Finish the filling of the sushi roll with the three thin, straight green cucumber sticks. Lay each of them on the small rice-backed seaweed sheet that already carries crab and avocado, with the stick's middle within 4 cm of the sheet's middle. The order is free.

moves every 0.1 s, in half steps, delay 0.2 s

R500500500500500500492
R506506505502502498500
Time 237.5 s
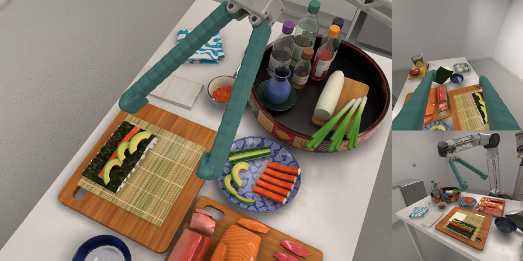C557 R486651343444555438430509571190e605580295

R517516512504506496471
R532530521507510495500
R549546533511514491460
R562556544517518487460
R572562549519522486460
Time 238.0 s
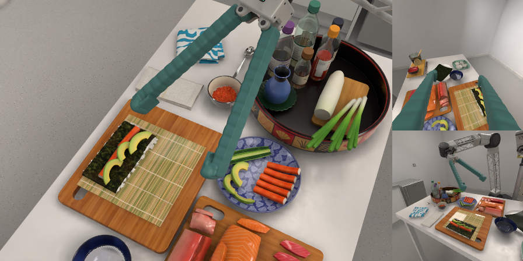C557 R491656346442559443434508575177e607579292

R576564551520522484460
R580564553520522484460
R579564555522522482460
R578566553522522482460
R574568551522522482460
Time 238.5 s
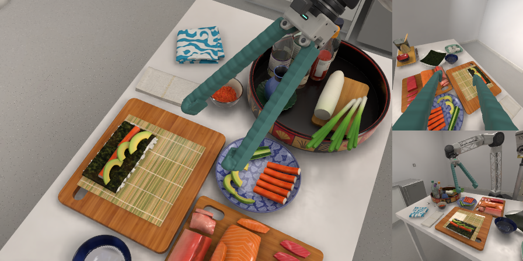C557 R508671358440570462449503586137e616576280

R572574551522524482460
R566572544520522482467
R559570539520520482500
R543556532515516485500
R526536518511512489500
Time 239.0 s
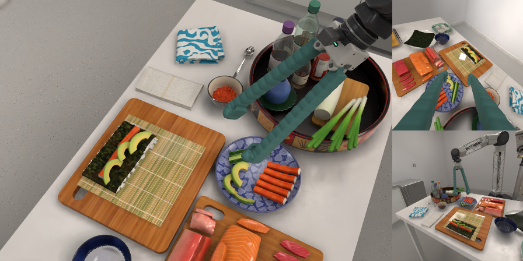C557 R529691372444582488469493595087e622575266

R515520511
R508508505505504494500
R504506502
hold
hold
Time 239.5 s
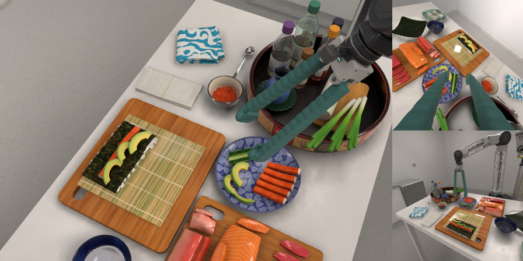C557 R534699376448586497476488596077e624575260

hold
R500512504
R499526506500498500496
R499540508500496500500
R499548510500496500494
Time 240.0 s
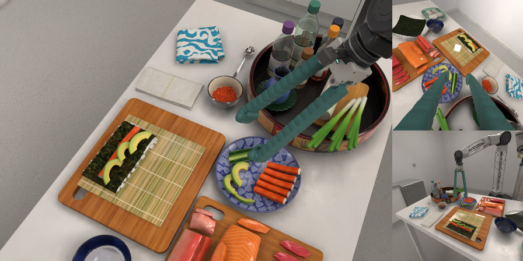C557 R534701377449586498476488596077e624575260

R499548510
R499544506500498498500
R500534504
R500526502
R500520500502500500500
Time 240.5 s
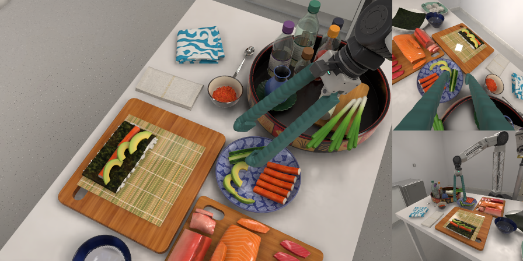C557 R534712379449586496473488595071e622575268

R500518500
R500514500
R500512500
R500508500
R500506500
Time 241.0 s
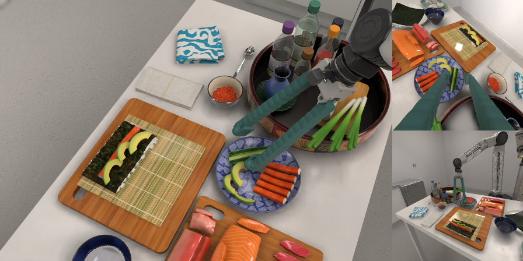C557 R534717379449586496473488595071e621575270

hold
hold
R500502500
R500498500502500500494
R498498502
R498498504504498500490
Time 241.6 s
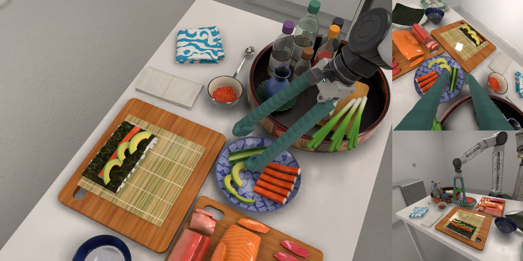C557 R534717379449586496473488595071e621575270

R497498506
R496498504502500502487
R496500504
R497500506502500500495
R497498506502500500500
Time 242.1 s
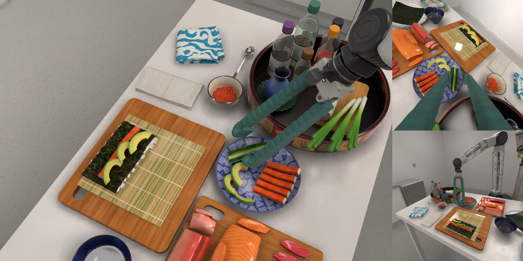C557 R533717380449586497472487595056e621575270

R497498506500500500495
R497498506498500500500
R497498506496500500495
R497498506496500500500
R497498506494500497495
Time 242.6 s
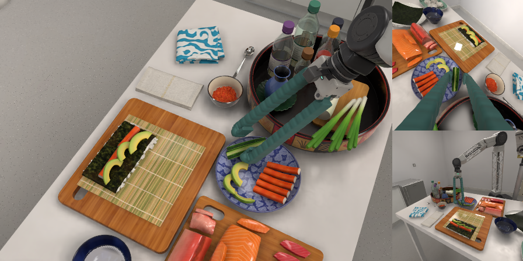C557 R532717381449586497472487595045e620575271

R499498506492500497500
R499496506492500499500
R500490500
R501484494
R503478494500500504500
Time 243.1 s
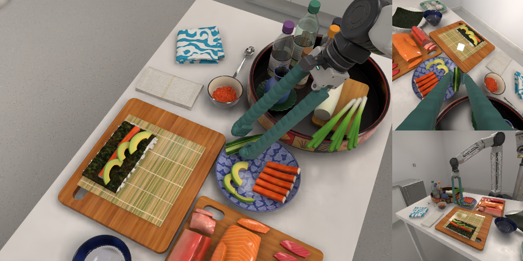C557 R532716383450586492472493596037e619576277

R502478500499500510495
R499482508500498518500
R499488512500498522500
R499494512499500516500
R499498506499500506500
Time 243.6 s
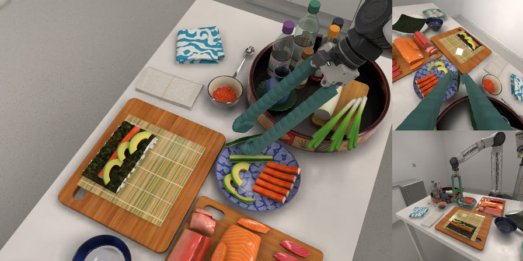C557 R532711383443581491472490595037e620576276

hold
hold
hold
hold
R498510502500500500489
R496518504
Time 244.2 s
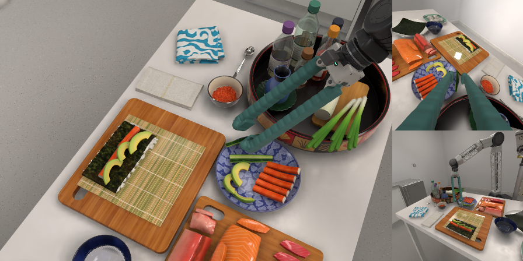C557 R532710384439578491472490596032e620576278

R496520504
R500514502
R500508500
hold
hold
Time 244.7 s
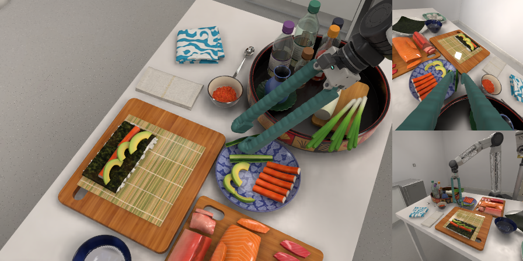C557 R531714385439578491472490595027e620576281

R500500500500500500488
hold
hold
R500500498
hold
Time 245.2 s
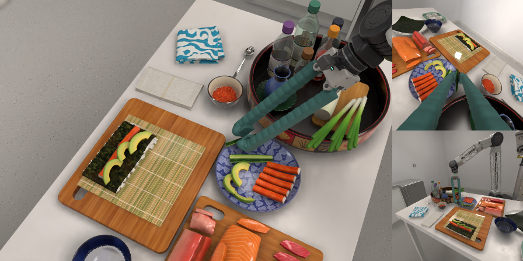C557 R531714385439578491472490596010e620576281

hold
hold
R500500500500500500497
hold
hold
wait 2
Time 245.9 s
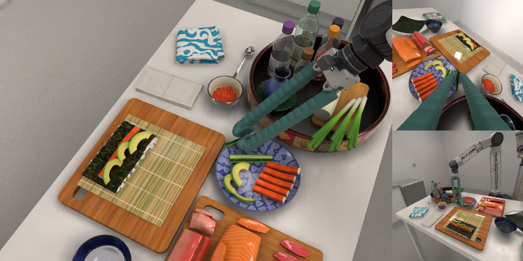C557 R531714384439578491472489596009e620576281

R494488499498498500500
R486474499498496500500
R472460498496492498500
R456450494492488497500
R432458492488482499500
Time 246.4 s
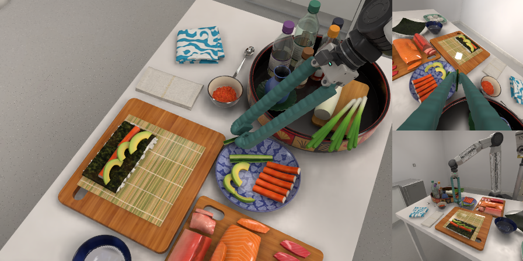C557 R529711384439579489470491595008e619576281

R411472490484476499500
R395488489480472498500
R391494486480470500500
R389498486480472500500
R391496486480472500500
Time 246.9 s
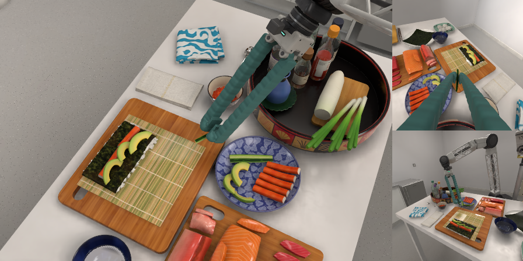C557 R508703381448579468452504588008e610580298

R393498486478472502500
R399498487480474502500
R401498487480476502500
R403496487480476502500
R407502490480476500500
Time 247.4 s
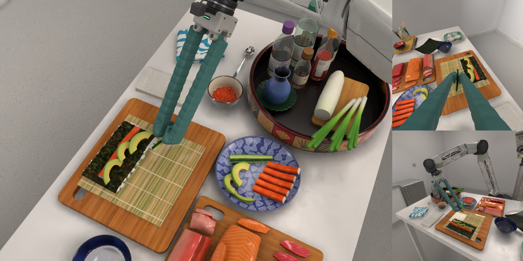C557 R480701378463574444432519571008e586593326

R413502490482478500500
R415504490482480502500
R420506491482480502500
R430512492484482501500
R450510494486488501500
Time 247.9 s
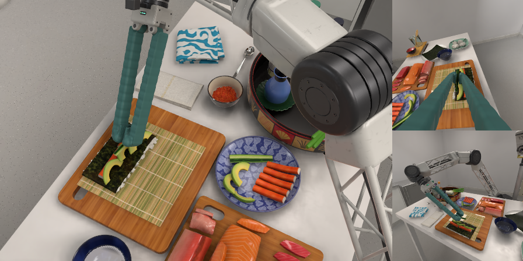C557 R459701375478567430421529553008e559613347

R470506495490494503500
R486502499494498503500
R492500499496500502500
hold
hold
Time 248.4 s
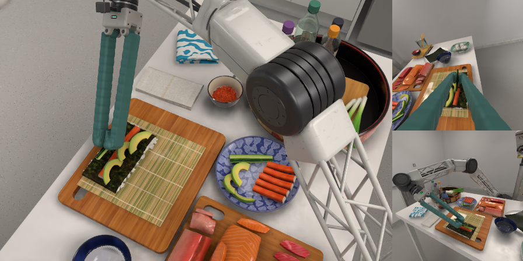C557 R447703373486561422416534542008e543629356

hold
hold
R500508502
R499516506
R501524508
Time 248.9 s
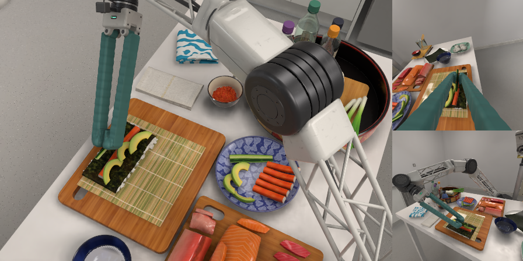C557 R447703374486560422416534542008e543630357

R501524508500500500510
R501522508
R501518506
R504508502
R506502499
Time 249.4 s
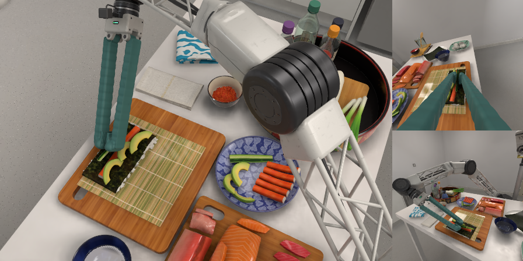C557 R447709376486560421416534542010e542632359

R506498499
hold
hold
hold
R506486501502502500500
R514472499504504500506
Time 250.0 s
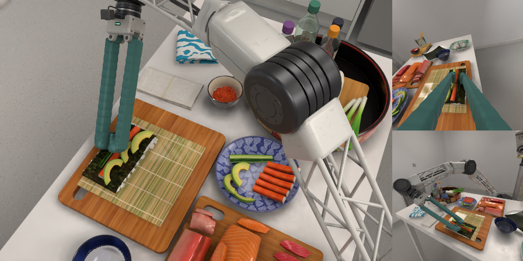C557 R448710376486560422416534542019e543631359

R532452499506508501500
R546446500510512501515
R564458502514516501500
R574480501516518499500
R580492501516520499517
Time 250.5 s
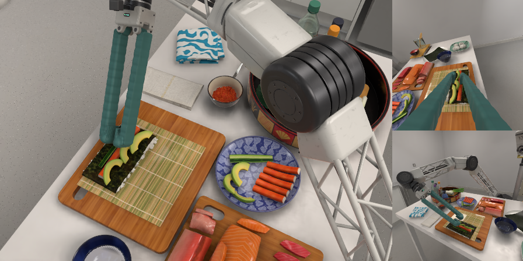C557 R452703376482562424418533546019e551622353

R582496499518520500500
R586498502520520498515
R588498502522520498500
R590498502522522498500
R592498500522522496509
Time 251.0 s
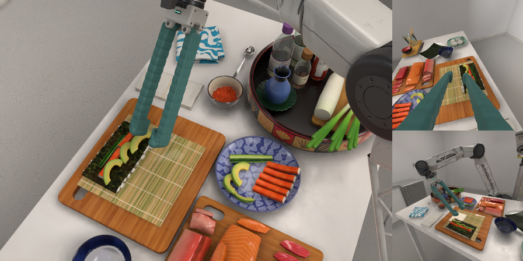C557 R475699376467572439429524566048e577599334

R592500500522522496500
R594500500522522496513
R598500501522524496500
R598500501522524496509
R600502501522524496500
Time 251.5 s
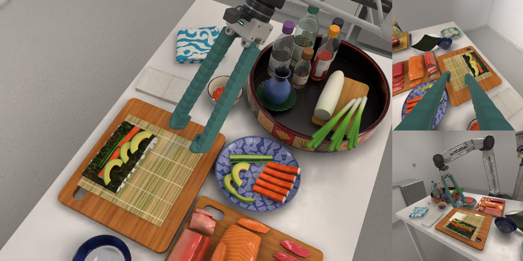C557 R499699376455580460445510583067e601583306

R598506503520522496500
R590510500518522496500
R580514501517520493500
R558510501513514493500
R534506501509508495500
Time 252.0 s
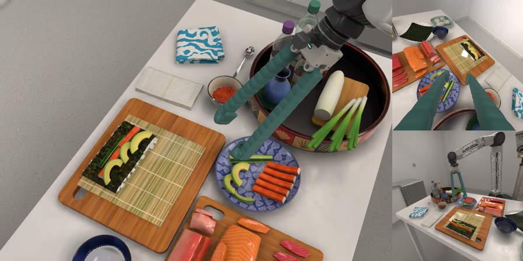C557 R522700377448584483463495593076e619576275

R516502501
R508500501502502496500
R504502500
hold
hold
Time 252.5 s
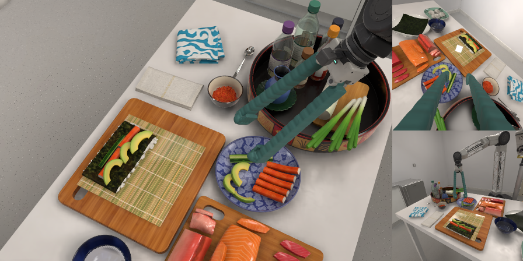C557 R534702377448585496472488595076e623575263

hold
R502510502500502500500
R502524504500506500503
R503538506500510500500
R503546508500512500500
